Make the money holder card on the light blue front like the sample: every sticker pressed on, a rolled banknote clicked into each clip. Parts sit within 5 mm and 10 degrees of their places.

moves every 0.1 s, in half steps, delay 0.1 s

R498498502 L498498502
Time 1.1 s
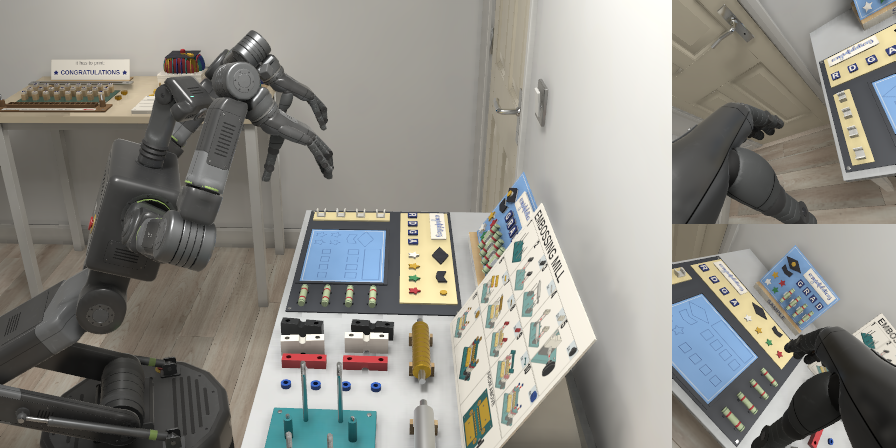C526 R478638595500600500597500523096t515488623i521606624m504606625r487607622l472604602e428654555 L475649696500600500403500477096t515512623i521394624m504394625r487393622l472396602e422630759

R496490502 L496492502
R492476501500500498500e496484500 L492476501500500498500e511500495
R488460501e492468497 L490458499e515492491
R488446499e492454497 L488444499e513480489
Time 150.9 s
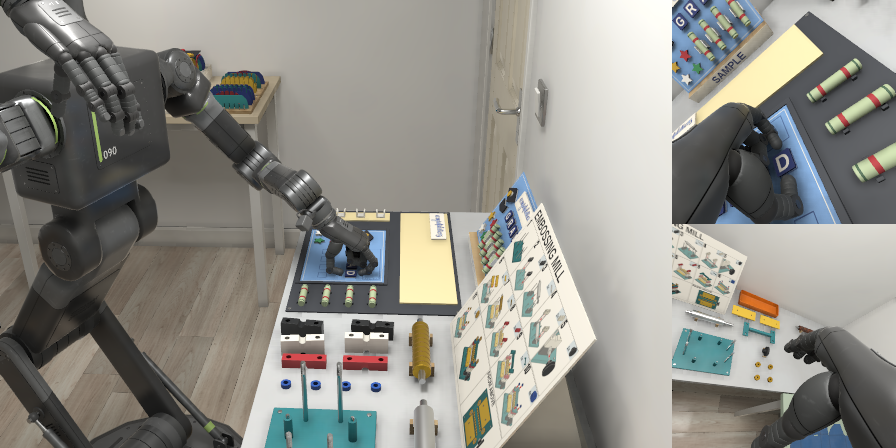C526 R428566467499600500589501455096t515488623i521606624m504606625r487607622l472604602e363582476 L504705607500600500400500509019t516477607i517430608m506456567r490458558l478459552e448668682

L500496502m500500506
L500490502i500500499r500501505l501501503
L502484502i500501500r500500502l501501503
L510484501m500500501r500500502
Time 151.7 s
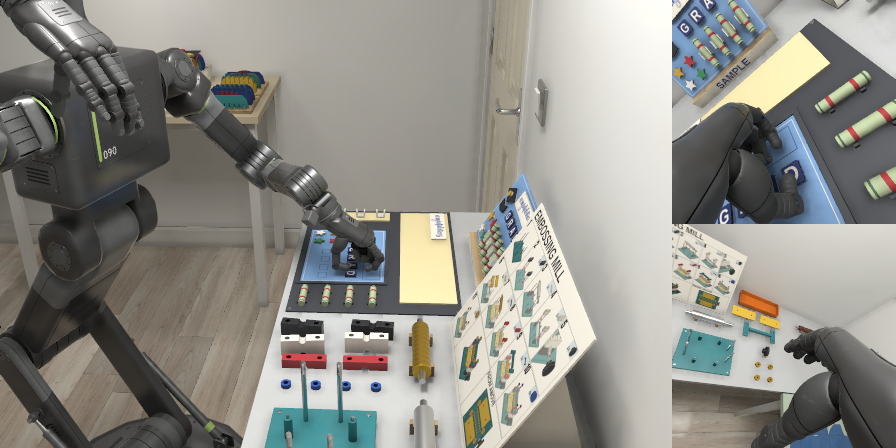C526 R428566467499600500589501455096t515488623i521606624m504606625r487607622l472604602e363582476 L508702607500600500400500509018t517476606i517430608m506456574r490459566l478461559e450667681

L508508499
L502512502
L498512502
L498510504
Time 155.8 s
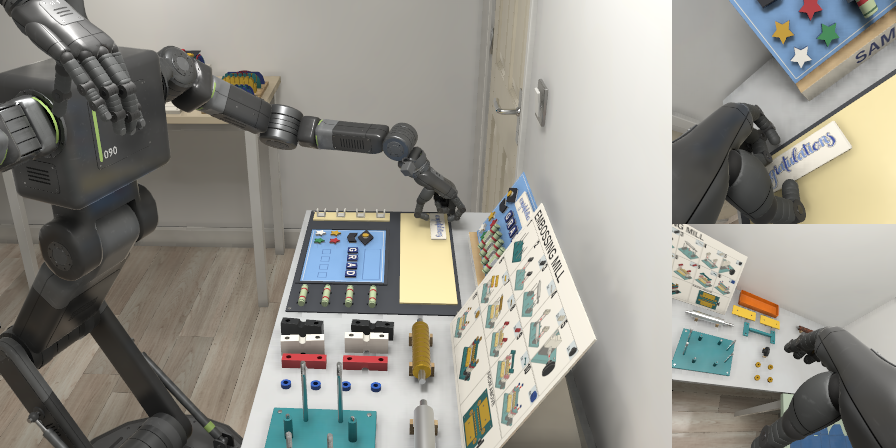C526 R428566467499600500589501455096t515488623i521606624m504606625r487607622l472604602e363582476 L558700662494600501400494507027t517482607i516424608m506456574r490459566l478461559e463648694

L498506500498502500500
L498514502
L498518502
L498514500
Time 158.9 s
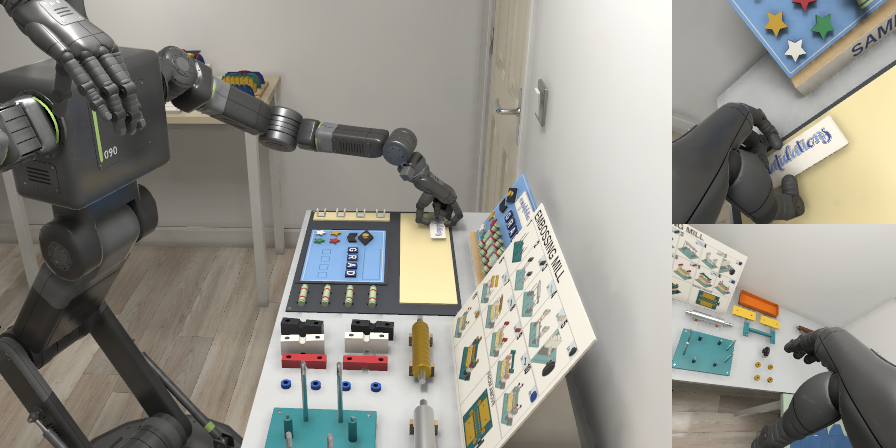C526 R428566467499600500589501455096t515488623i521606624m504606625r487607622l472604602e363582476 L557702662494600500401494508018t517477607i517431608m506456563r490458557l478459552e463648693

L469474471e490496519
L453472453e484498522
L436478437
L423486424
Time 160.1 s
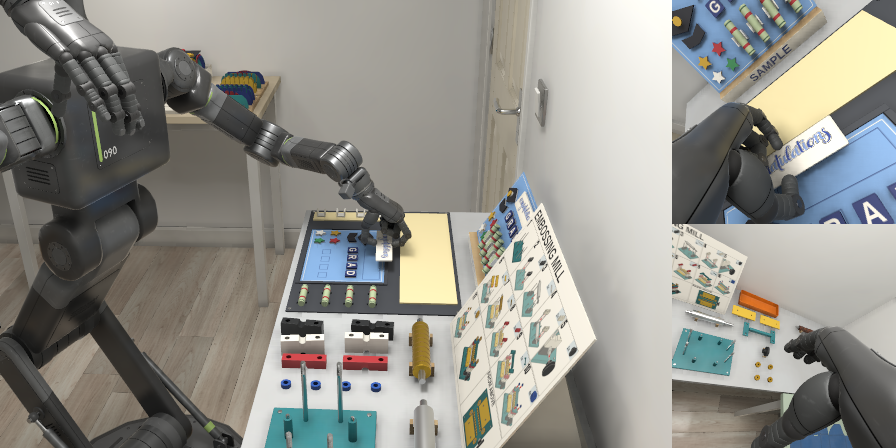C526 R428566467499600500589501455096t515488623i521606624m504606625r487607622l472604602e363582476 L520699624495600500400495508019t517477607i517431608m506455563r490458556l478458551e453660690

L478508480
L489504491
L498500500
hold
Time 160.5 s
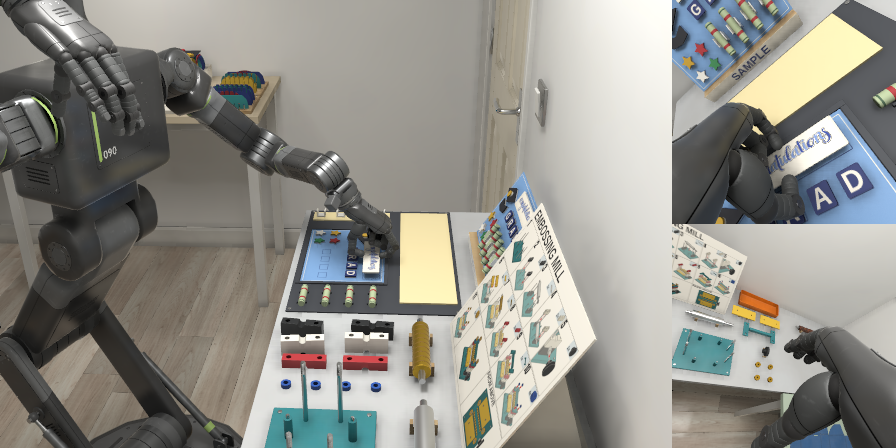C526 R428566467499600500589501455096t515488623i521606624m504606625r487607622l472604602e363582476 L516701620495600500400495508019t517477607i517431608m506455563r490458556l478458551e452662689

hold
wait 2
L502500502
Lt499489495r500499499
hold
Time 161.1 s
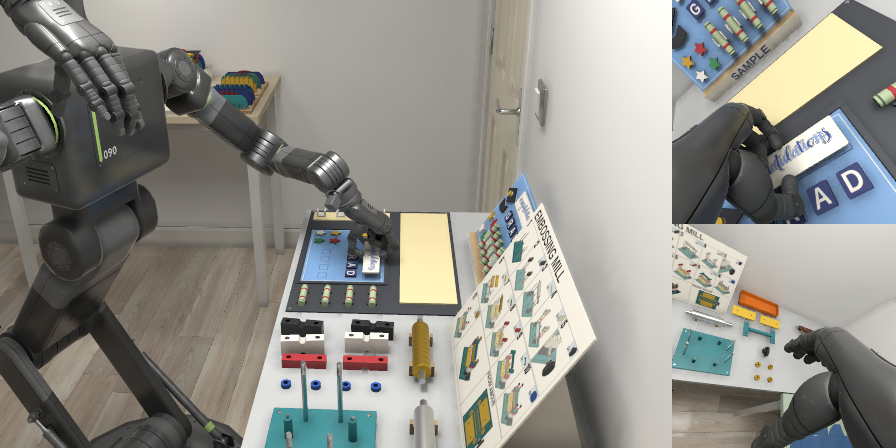C526 R428566467499600500589501455096t515488623i521606624m504606625r487607622l472604602e363582476 L516701620495600500400495508019t517477607i517431608m506455563r490458556l478458551e452662689

L500498502
hold
hold
L500504502
L500510502500498500500
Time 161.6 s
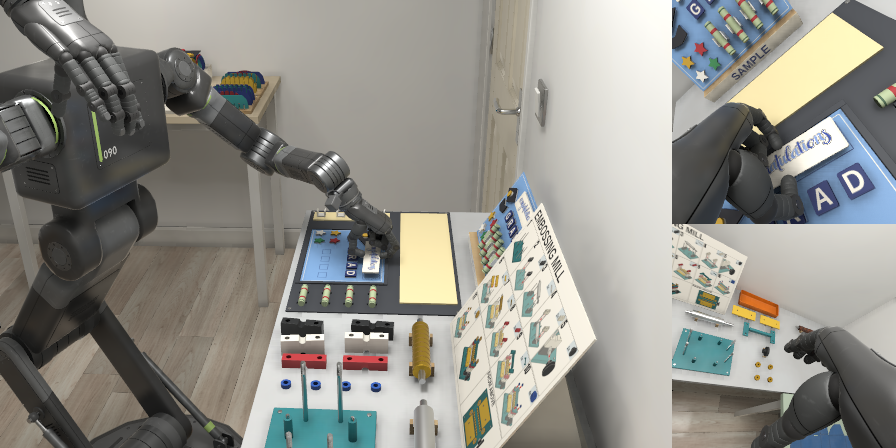C526 R428566467499600500589501455096t515488623i521606624m504606625r487607622l472604602e363582476 L516701620495600500400495508019t516477607i517431608m506455563r490457556l478458551e453662689

L500514502
L500512502
L500508502
L500506502
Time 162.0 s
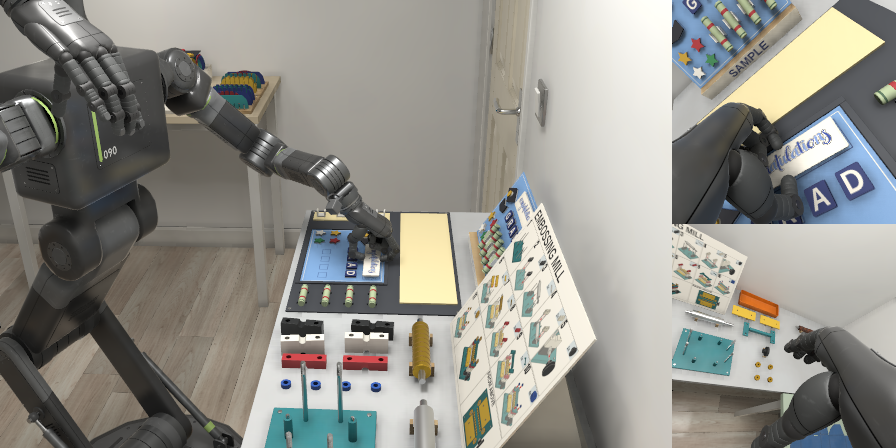C526 R428566467499600500589501455096t515488623i521606624m504606625r487607622l472604602e363582476 L516703620495600500400495507019t516477607i517431608m506455563r490457556l478458551e452662689

L500504500
L500502500t500492497i501510496
Lt500497499i500504499
Lt500501500i500499500
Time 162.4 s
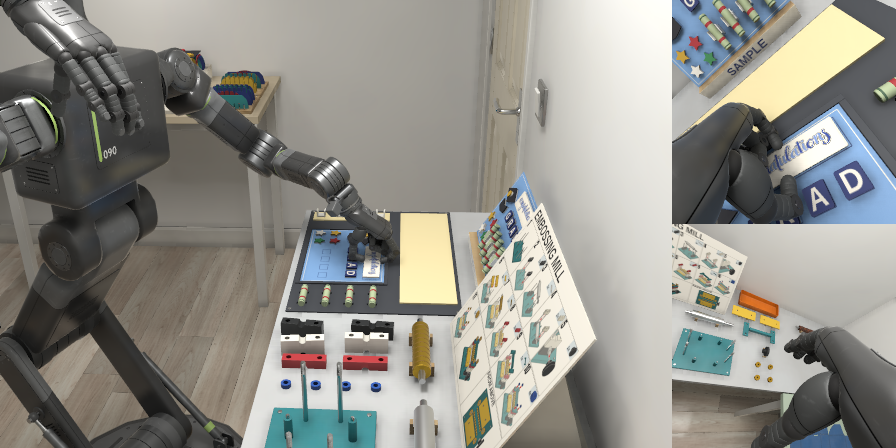C526 R427566467500600500589501455096t515488623i521606624m504606625r487607622l472604602e363582476 L516704620495600500400495507019t516477607i517431609m506455563r490457556l478458551e452663688

Lt500502500
Lt500503500i500498500
Lt500503500i500497500
Lt500503500i500495500
Lt500501500
Li499494500
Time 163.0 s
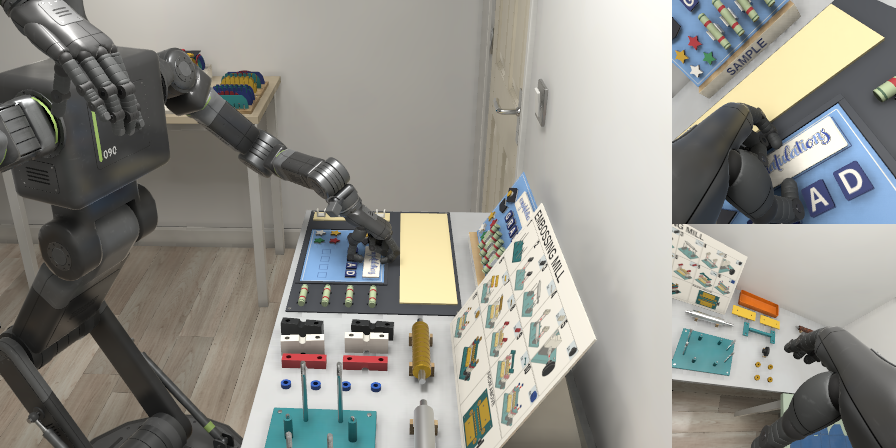C526 R428566467499600500589501455096t515488623i521606624m504606625r487607622l472604602e363582476 L516705620495600500400495507023t516481607i517430608m506455563r490457556l478458551e451663689

hold
Li499494501
L504492500
L506486501i499494502
L516484500i499494502
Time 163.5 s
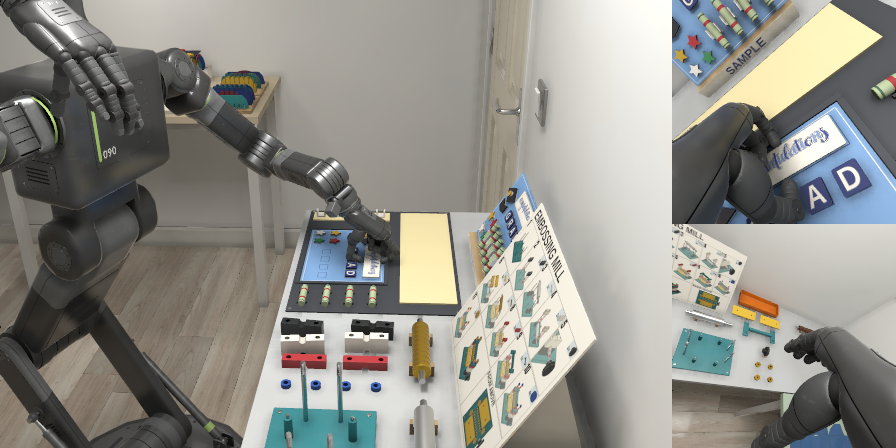C526 R427566467500600500589501455096t515488623i521606624m504606625r487607622l472604602e363582476 L516704620494600500400494507025t516481607i517427608m506455563r490457556l478458551e451663689

L524490500i500499500m500501503r500502502l500501502
L532496499i500502499m500501507r500501504l500501503
L534500499t500499500i500503499m500501509r500502507l501502506e517492490
L522506500r500501506l501501503
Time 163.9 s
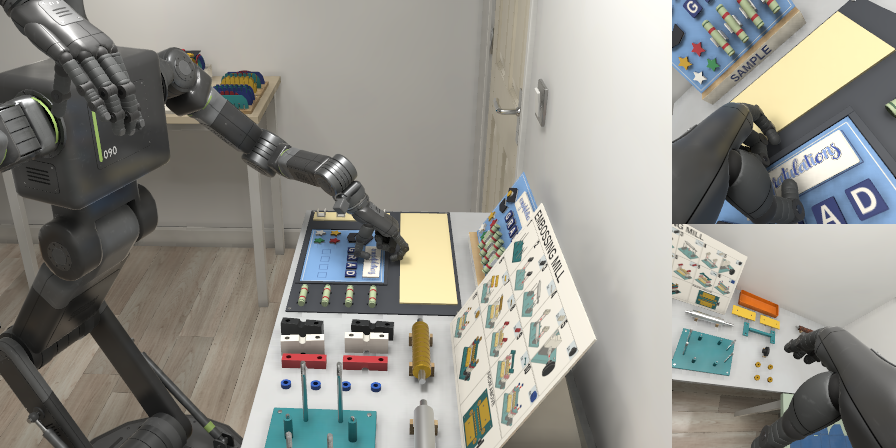C526 R428566467499600500589501455096t515488623i521606624m504606625r487607622l472604602e363582476 L521703620495600500400495507026t516481607i516424608m506456567r490458558l478459553e454662687

L510510501m500500505r500500504
L500512500r500500502l500500502
L498512502i500501499r500500502
Lt501500500
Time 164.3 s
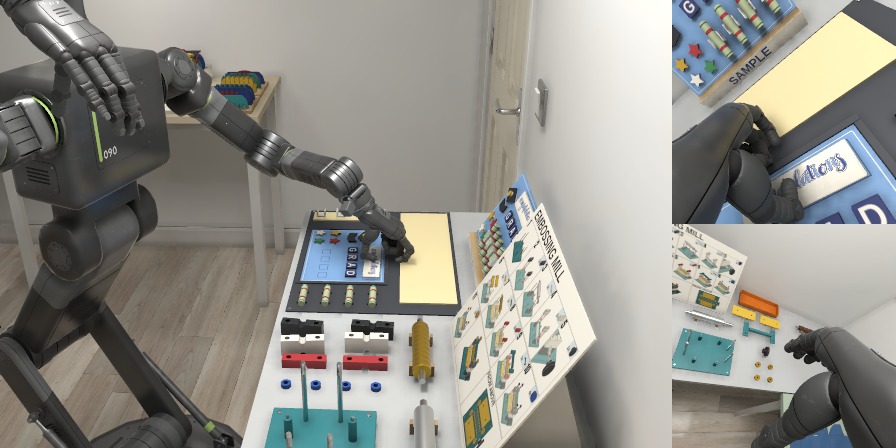C526 R427566467500600500589501455096t515488623i521606624m504606625r487607622l472604602e363582476 L523704619495600500400495507024t515480606i516425608m506457574r490459564l478460557e455662686

Li500501500r500500502l500500502
Lt502501501r500501501
L500508502
Ll501501501
L500504502
L500496502
L500490502
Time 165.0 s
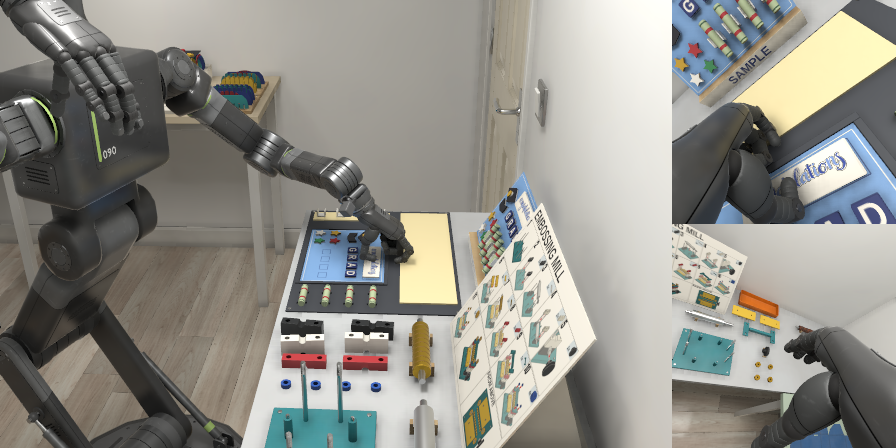C526 R427566467500600500589500455096t515488623i521606624m504606625r487607622l472604602e363582476 L523704619495600500400495507023t516480606i516426608m506457574r490460566l479461560e455662686

L500484502t501501501
L500476504500502498500t500496500i501505500
L499466508500508498500
L499458514500520498500i501505500
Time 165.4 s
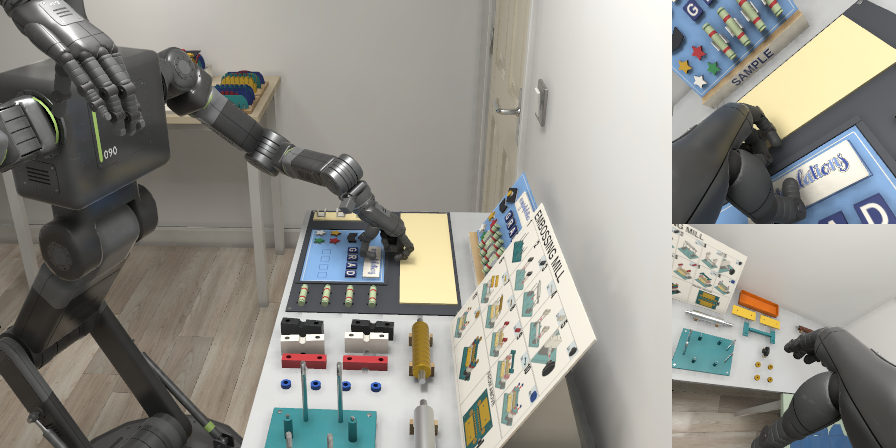C526 R428566467499600500589501455096t515488623i521606624m504606625r487607622l472604602e363582476 L523702620495600500400495508023t517480607i517427608m506457574r490460566l479461560e455661686

L500454524498532500500t500496500i500502500
L501462534498540500500t499501500
L502478542498542500500t499499499i500503499m500500499r500499499l500500499
L503492551498542500500t500499500i500500499m500500501r500499500l499500500
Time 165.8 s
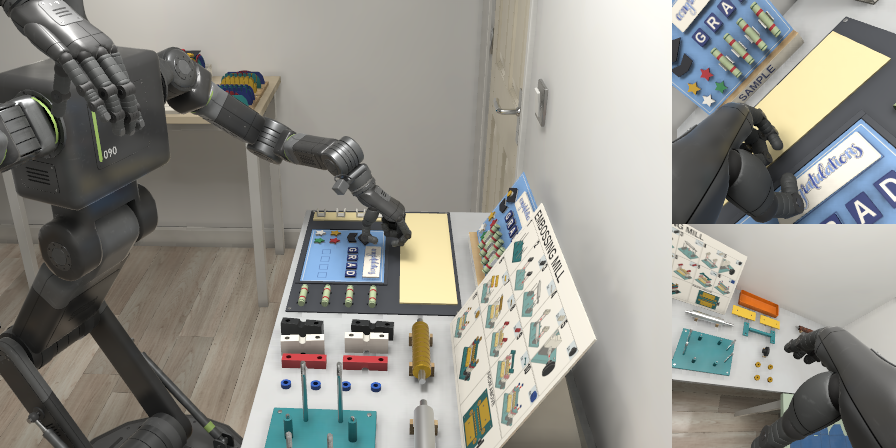C526 R428566467499600500589501455096t515488623i521606624m504606625r487607622l472604602e363582476 L523693625496600501405496530017t517476607i517432608m506457574r490460566l479461560e456653697

L504498559498544500500t500498499i500502499m500499500l500500499
L503500565498544500500t501499500i500499500m500500501r500500501l500500501
L503498569498542500500i500499501
L504498575498542500500
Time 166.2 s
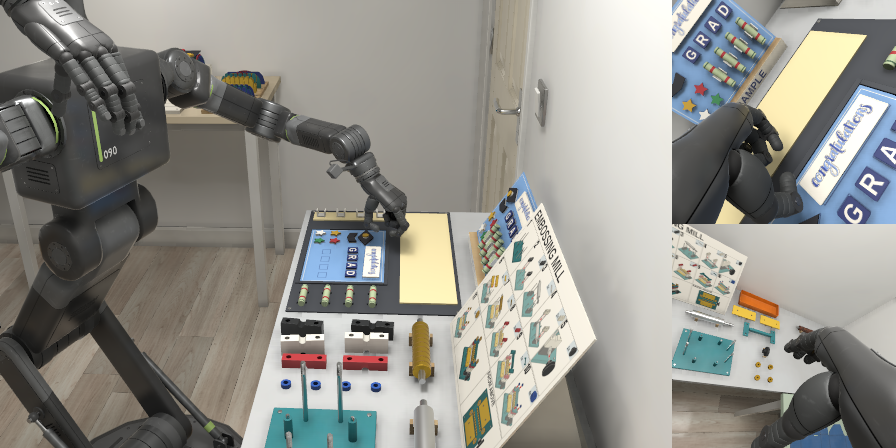C526 R428566467499600500589501455096t515488623i521606624m504606625r487607622l472604602e363582476 L524693636496600501418496557015t517475606i517433607m506456574r490459566l479461559e453643709

L504498577498542498500
L504498579498544498500
L504498579498544500500
L504498579498544500500
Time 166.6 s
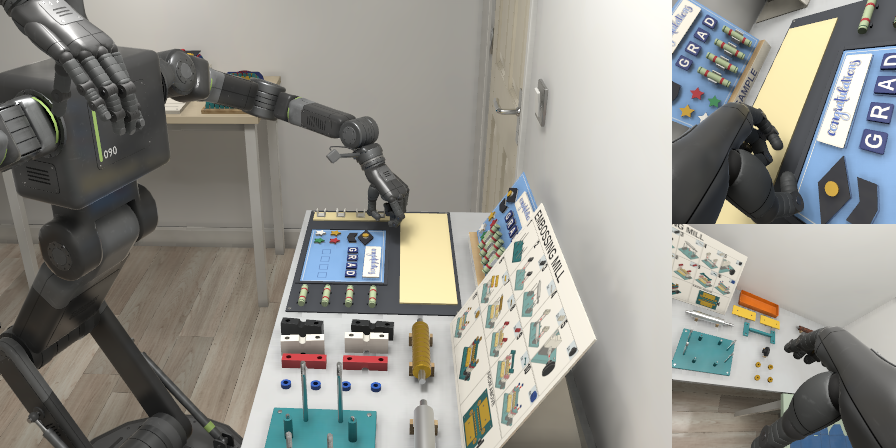C526 R428566468499600500589501455096t515488623i521606624m504606625r487607622l472604602e363582476 L525693651498600501437498578015t517475606i517432608m506457574r490460566l479461560e451633717

L504500575500544500500
L503498571498544498500
L503496565498544498500
L502500561498544498500
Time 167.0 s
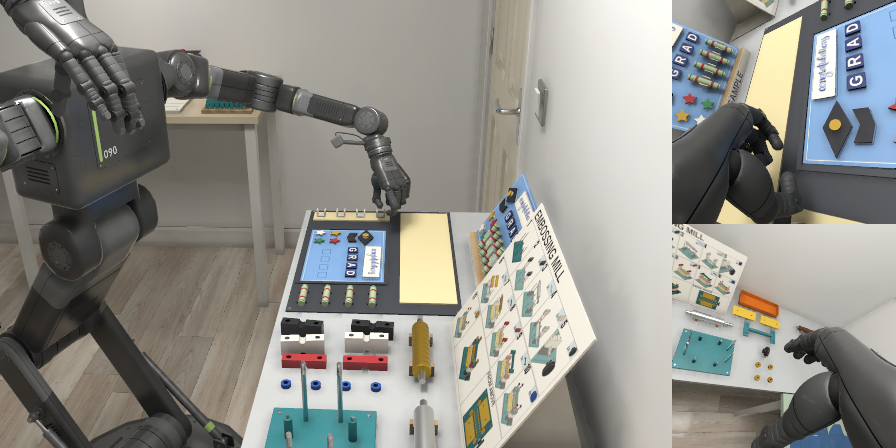C526 R428566468499600500589501455096t515488623i521606624m504606625r487607622l472604602e363582476 L526693666499600500462499593015t517475606i517432608m506457574r490460566l479461560e450632718

L503506553500542500500
L501512544500544500500
L502514536500544500500
L501514528500538498500
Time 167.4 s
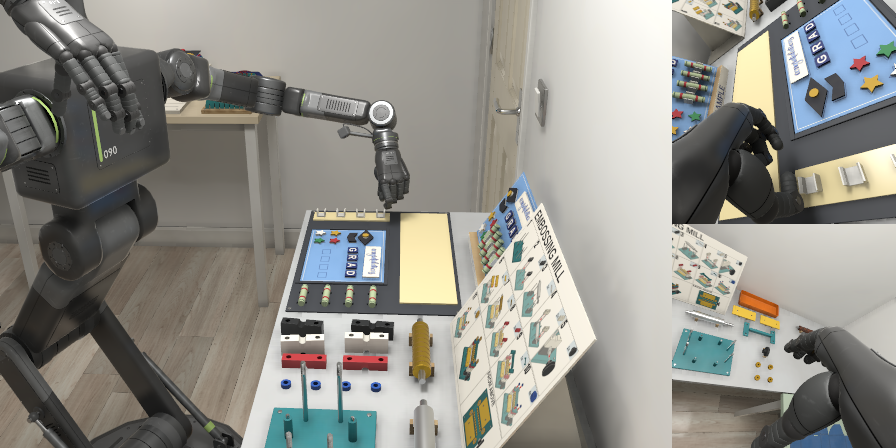C526 R428566468499600500589501455096t515488623i521606624m504606625r487607622l472604602e363582476 L526695676499600500491500600015t517475606i517432608m506457574r490460566l479461560e454636713

L500512518500528498500
L499508512500516500500
hold
L500500500502502500500
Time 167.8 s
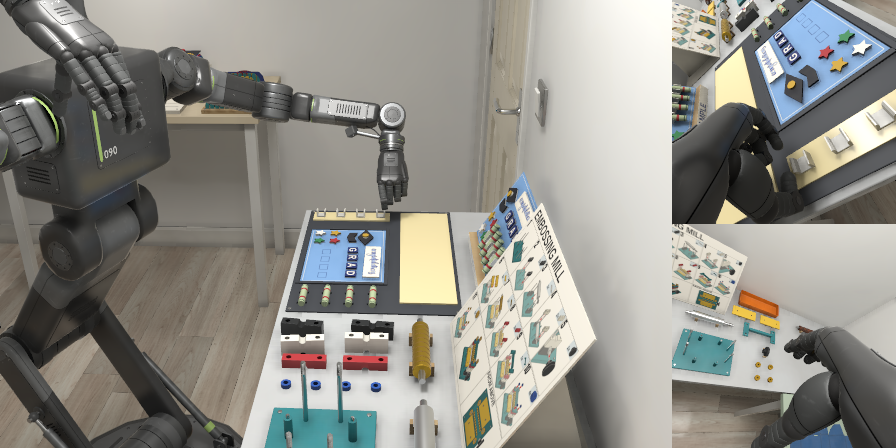C526 R428566468499600500589501455096t515488623i521606624m504606625r487607622l472604602e363582476 L527697680500600499508501600015t517475606i517432608m506457574r490460566l479461560e458637709

hold
hold
hold
hold
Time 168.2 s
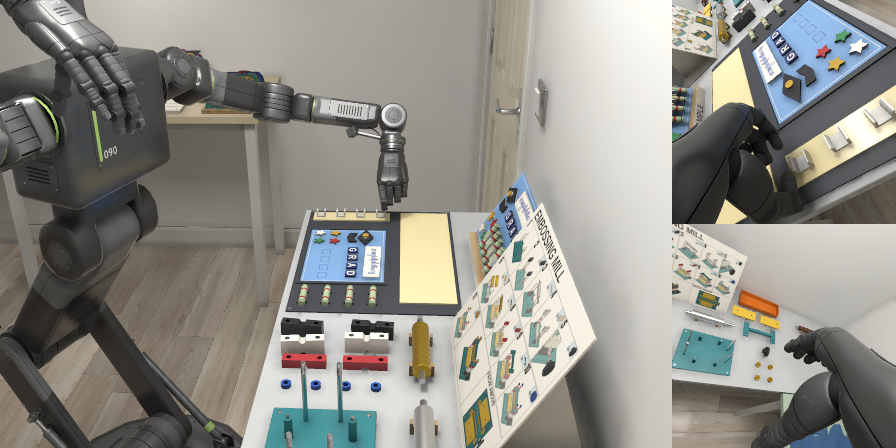C526 R428566468499600500589501455096t515488623i521606624m504606625r487607622l472604602e363582476 L527697680500600500508500600015t517475606i517432608m506457574r490460566l479461560e458637709

L498496500
hold
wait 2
L498508500
L496516500
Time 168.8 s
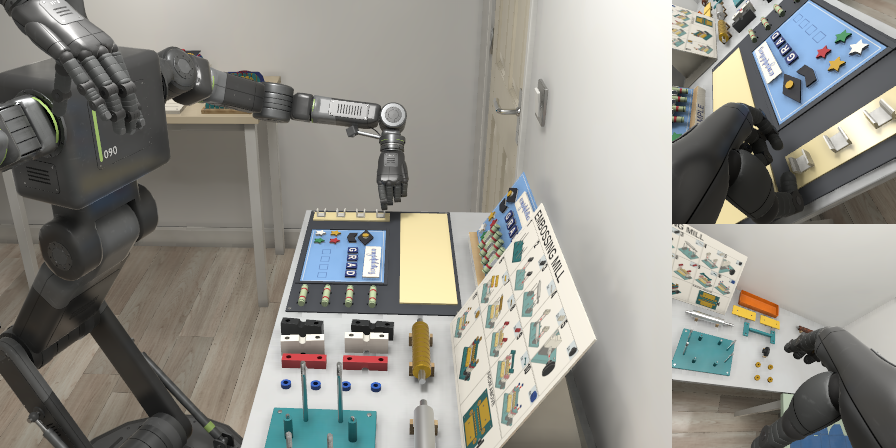C526 R428566468499600500589501455096t515488623i521606624m504606625r487607622l472604602e363582476 L527697680500600500508500600015t517475606i517432608m506457574r490460566l479461560e458637709

L496522498
L498520498
L500520498
L500514500
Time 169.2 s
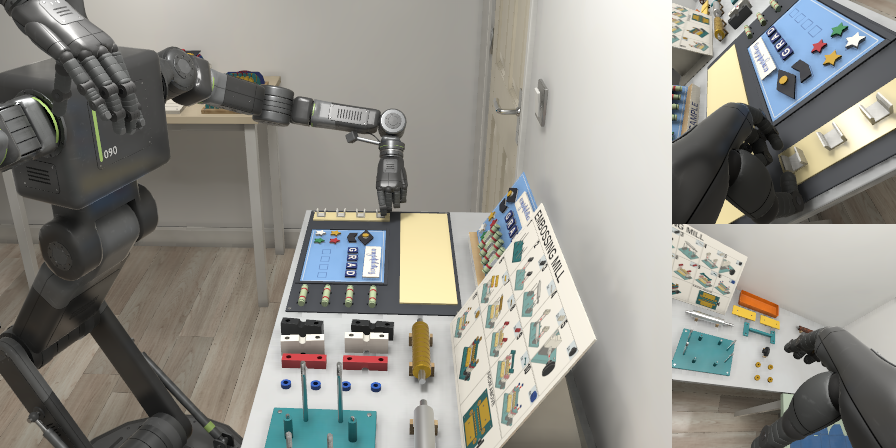C526 R428566468499600500589501455096t515488623i521606624m504606625r487607622l472604602e363582476 L526702679500600500508500600015t517475606i517432608m506457574r490460566l479461560e458639708

L500510500
L500504500
hold
hold
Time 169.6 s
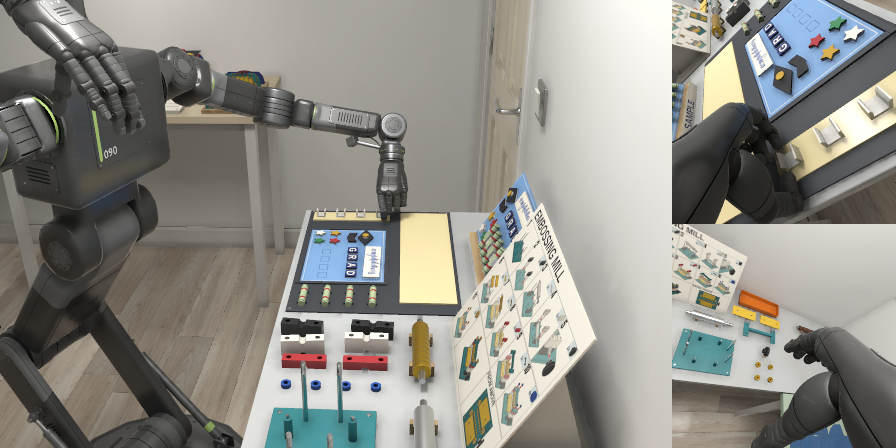C526 R428566468499600500589501455096t515488623i521606624m504606625r487607622l472604602e363582476 L526704680500600500508500600015t517475606i517432608m506457574r490460566l479461560e458640707

L498498500t500498500i500503500
Lt500495500i500505500
Li500505500
Li501505500
Lt500498500i501505500
Li501505500
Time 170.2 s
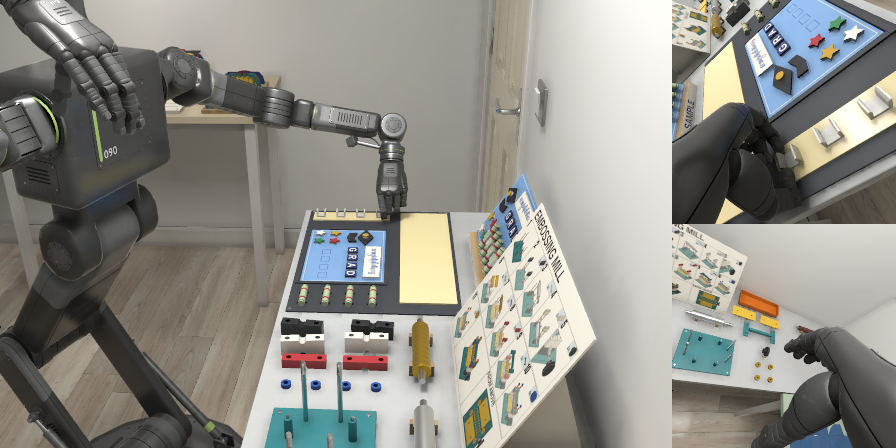C526 R428566468499600500589501455096t515488623i521606624m504606625r487607622l472604602e363582476 L526704680500600500508500600008t517470606i518437608m506457574r490460566l479461560e458640707

Lt500498500i500500499
Lt500501500i500502499l500500499
Lt500498498i500505497m500500498r500500498l500500498
Lt501495497i501508496m500500497r500500497l501500497
Lm500500497
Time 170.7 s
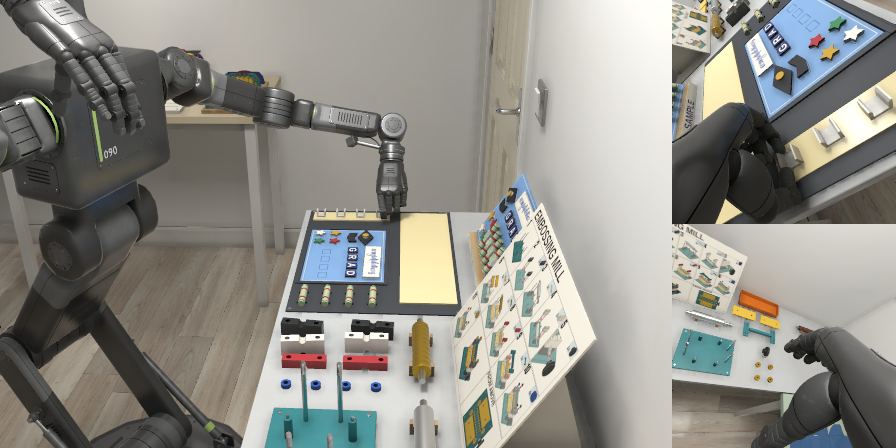C526 R428566468499600500589501455096t515488623i521606624m504606625r487607622l472604602e363582476 L526704680500600500508500600006t517469606i518440608m506457573r490460565l478461559e458640707

Lt500494498i501508497m500500497r500500497l501499497
Lm500500497r500500497
Lm500500497l500500498
Lt500494497m500500497r499500497l500500498
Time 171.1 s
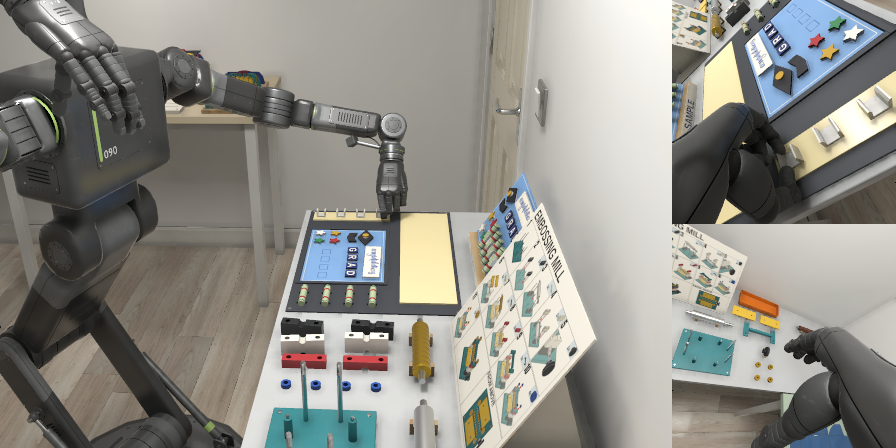C526 R428566468499600500589501455096t515488623i521606624m504606625r487607622l472604602e363582476 L526704680500600500508500600005t518469606i518440608m506457570r491460562l479460556e458640707

hold
Lm500500497r500500497l500499498
L500496500
L500488500m500500497r500499498l500499498
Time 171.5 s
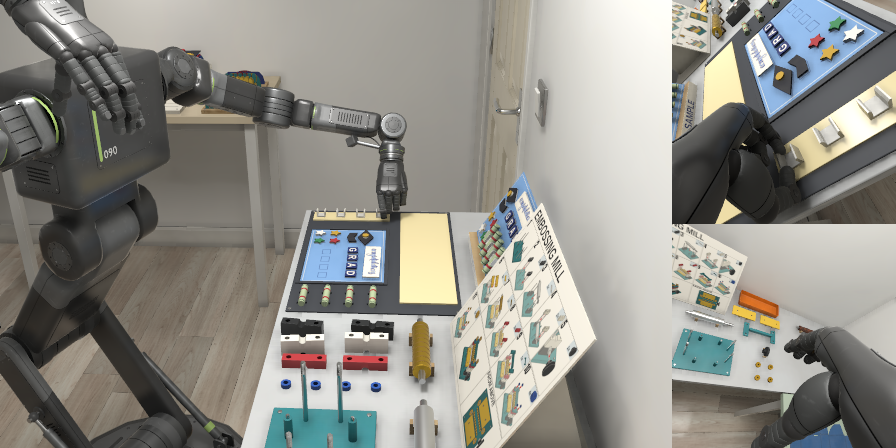C526 R428566468499600500589501455096t515488623i521606624m504606625r487607622l472604602e363582476 L526704680500600500508500600005t518468607i518440608m506457566r490460558l479460553e458640707

L500480500
L498472498500496498500
L494468495500490500500m500499499r500499499l500499499
L489464491500480500500
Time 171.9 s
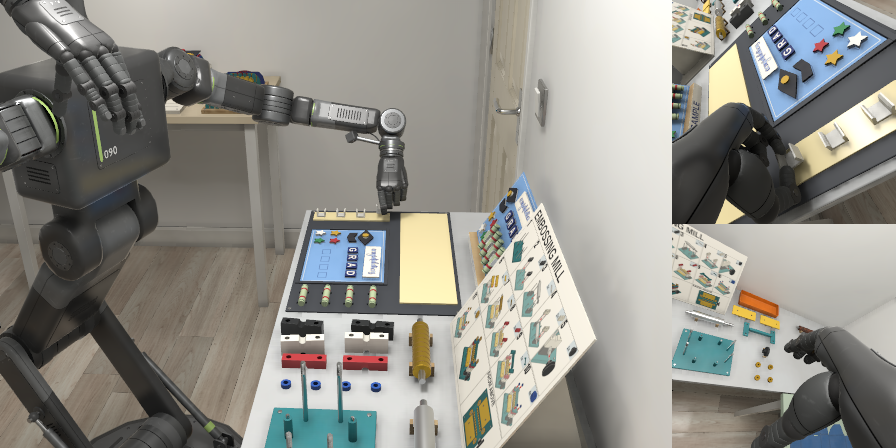C526 R428566468499600500589501455096t515488623i521606624m504606625r487607622l472604602e363582476 L526700679500600500506500600005t518468607i518440609m506457564r490459557l478459552e457638708

L485460486500470500500e465464549
L480466478500462500500i502508495m500499499r499499499
L475478471500458500500
L470492463498456500500
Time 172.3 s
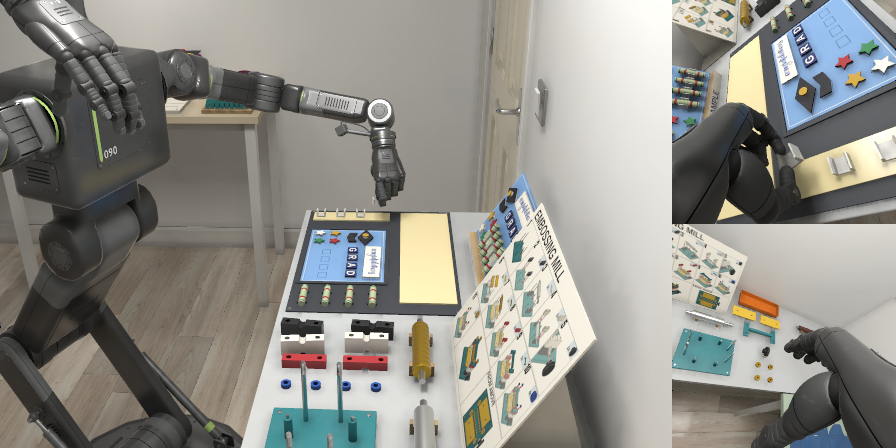C526 R428566468499600500589501455096t515488623i521606624m504606625r487607622l472604602e363582476 L523693676500600501482499598006t518468607i518440608m506455563r490458556l478458551e449630719

L464496458498456500500
L461498454500456500500
L459498452500458500500
L459500450498460500500
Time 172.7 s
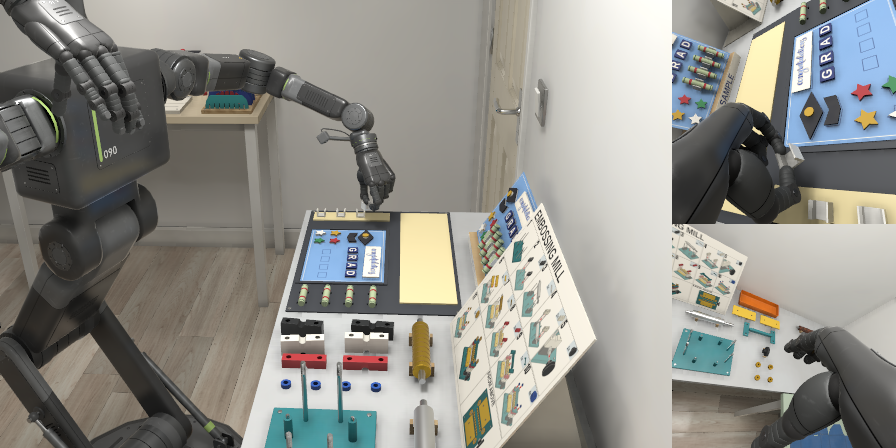C526 R428566468499600500589501455096t515488623i521606624m504606625r487607622l472604602e363582476 L516693668500600501457499590006t518468606i519440608m506455562r489458556l478458551e445621725

L463500454498464500500
L462500456500466500500
L464498458500468500500
L464498458498468500500
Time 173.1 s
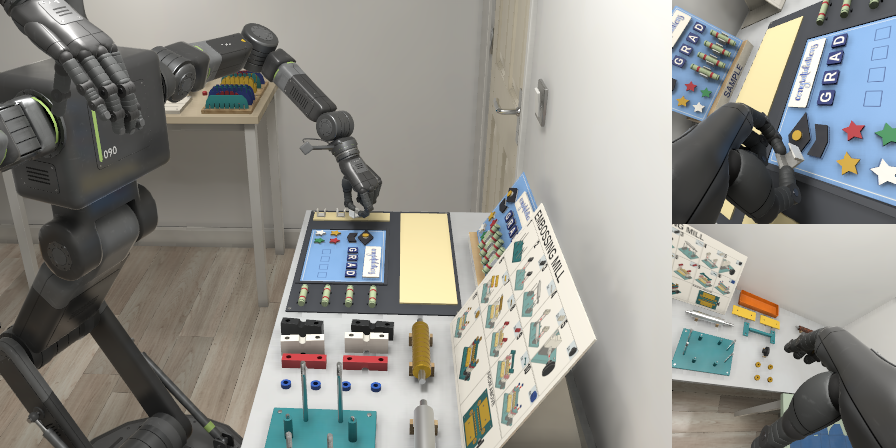C526 R428566468499600500589501455096t515488623i521606624m504606625r487607622l472604602e363582476 L508693658500600501435499576006t518468606i519440608m506455562r489458556l478458551e447605726

L466498458498468500500
L464498456498464500500
L463498452500460500500
L463498454500456500500
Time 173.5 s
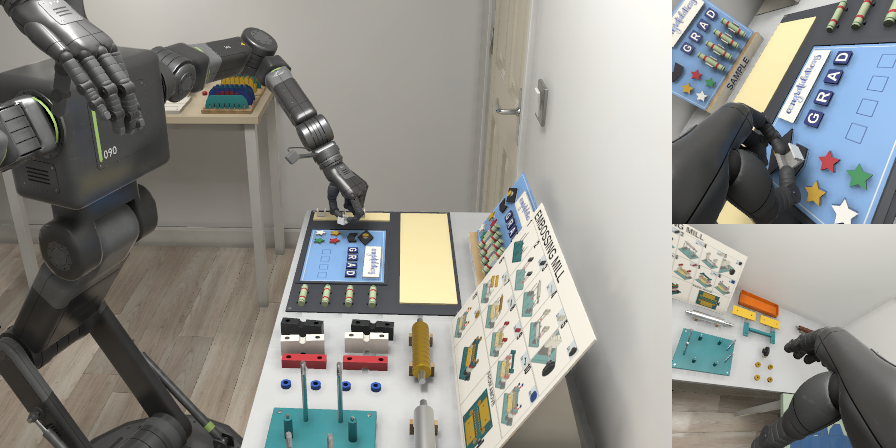C526 R428566468499600500589501455096t515488623i521606624m504606625r487607622l472604602e363582476 L501693651499600500421500561006t518468606i519440608m506455562r489458556l478458551e446609726

L464498456500456498500
L466504460500456498500
L469510465500456500500
L475516471500456500500
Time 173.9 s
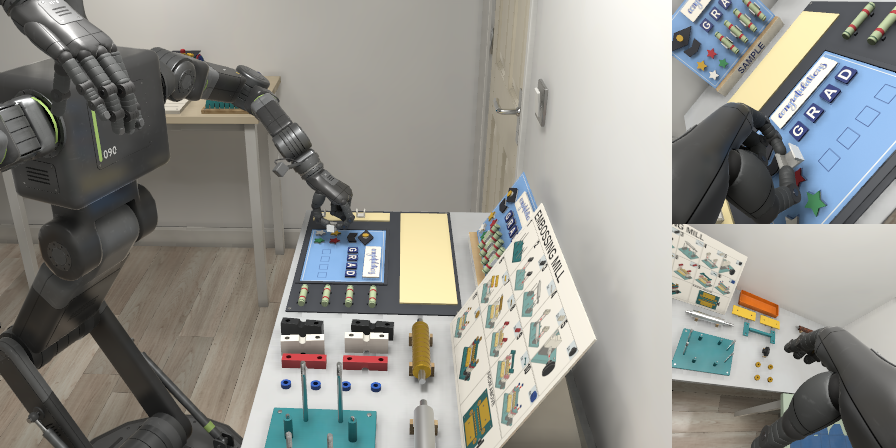C526 R427566468499600500589501455096t515488623i521606624m504606625r487607622l472604602e363582476 L494694642500600500406500535006t518468606i519440608m506455562r489458556l478458551e440632724

L480522476500458500500
L488522485500468500500
L493518491502480500500
L496510498502490500500
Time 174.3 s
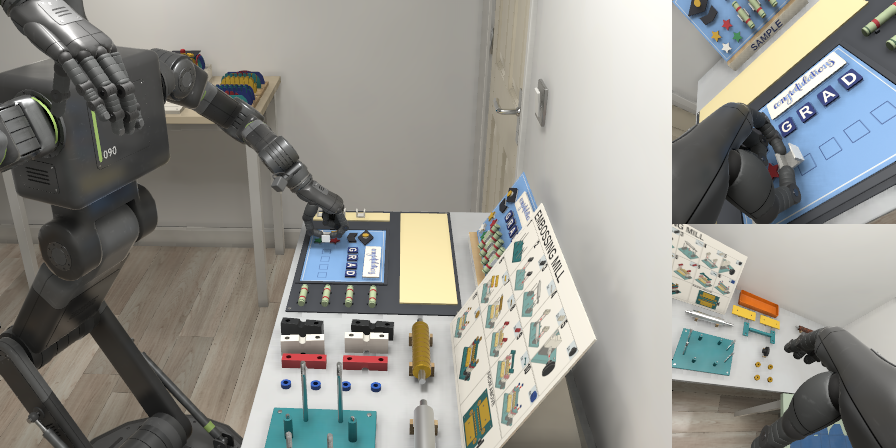C526 R427566467499600500589501455096t515488623i521606624m504606625r487607622l472604602e363582476 L491698638500600499401500510006t518468606i519440608m506455562r489458556l478458551e436650715

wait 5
L502500500
hold
hold
hold
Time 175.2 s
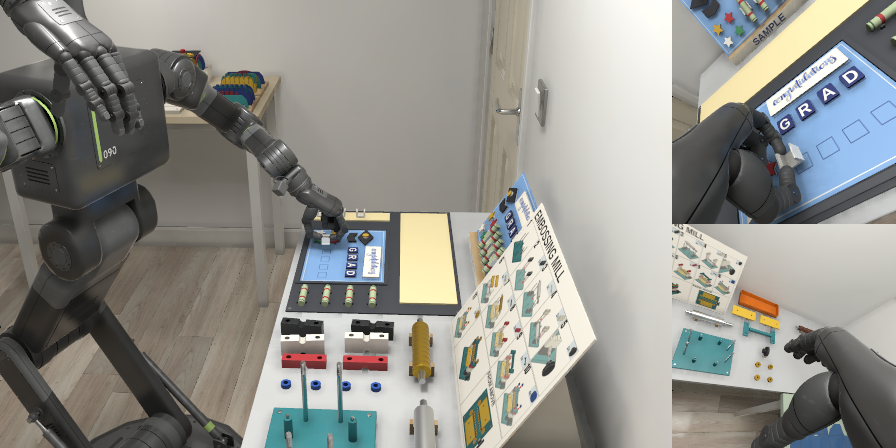C526 R427566467499600500589501455096t515488623i521606624m504606625r487607622l472604602e363582476 L491699638500600500400500508006t518468606i519440608m506455562r489458556l478458551e435653713

L500508502500506502500
L502518502500512502500
L502522502
L502520500
L500514500
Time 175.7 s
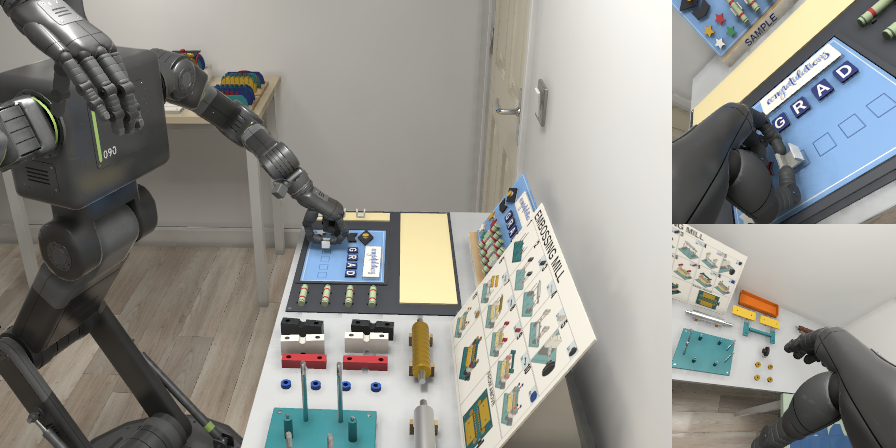C526 R427566467500600500589501455096t515488623i521606624m504606625r487607622l472604602e363582476 L491701638500600500401500513006t518468606i519440608m506455562r489458556l478458551e435652714

L500512500
L500510500
L500510500
L500508500
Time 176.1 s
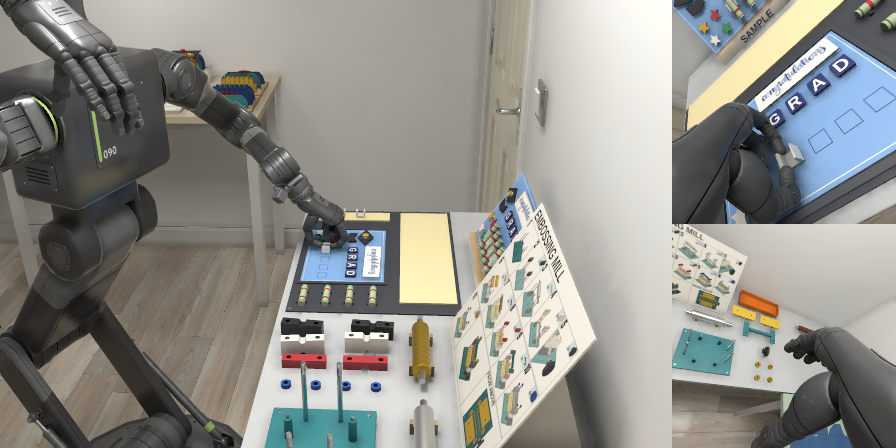C526 R427566467500600500589501455096t515488623i521606624m504606625r487607622l472604602e363582476 L491704638500600500401500513006t518468606i519440608m506455562r489458556l478458551e434653714

hold
hold
hold
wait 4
L500502502
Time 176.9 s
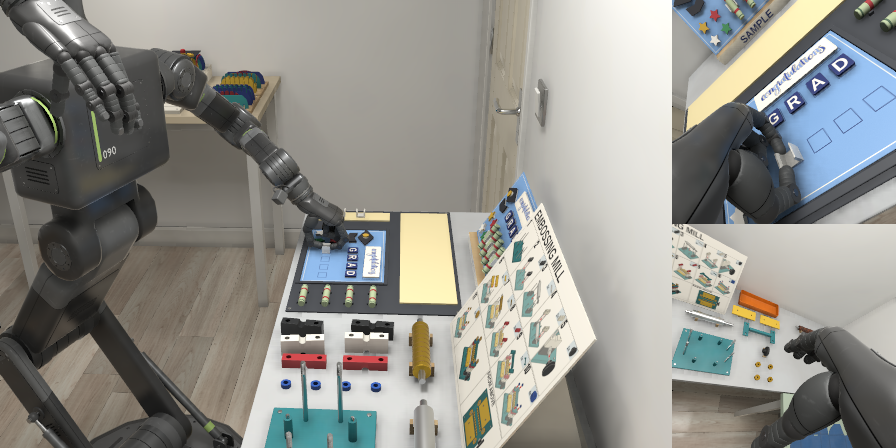C526 R427566467500600500589500455096t515488623i521606624m504606625r487607622l472604602e363582476 L491704638500600500401500513006t518468606i519439608m506455562r489458556l478458551e434653714

L500500502t500496498i501506497
Lt500499499i500502499
Lt500501500i500499500
Lt500502500
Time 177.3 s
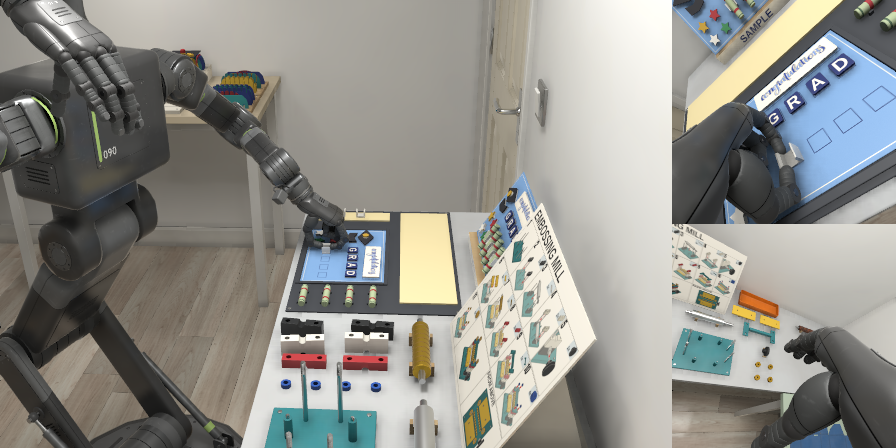C526 R427566467499600500589501455096t515488623i521606624m504606625r487607622l472604602e363582476 L491704638500600500401500513006t518468606i519439608m506455562r489458556l478458551e434653714

Lt500503500i500498500
Lt500503500i500498500
Lt499505501i499494500m500501502r500501501l500501501
Lt499503500m500501506r501503503l500500503
